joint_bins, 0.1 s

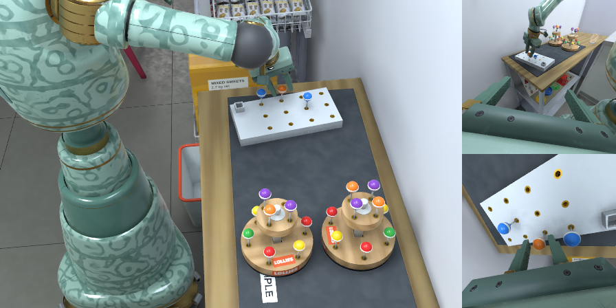R joints 77 40 -111 93 70 -67 29, 496 -238 82, 32 -8 -94, -82 48 -32, 36. L joints 5 65 -42 124 124 -27 96, 315 133 199, 27 -90 -35, -96 -20 -22, 110. Torso joints 453. Base. Camera -205 -1184 1095, 33 59 -73, 84 -54 -6

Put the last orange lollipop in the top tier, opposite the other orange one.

128 128 128 127 128 129 125 84 128 128 128 128 128 128 128 255 128 128 128 128
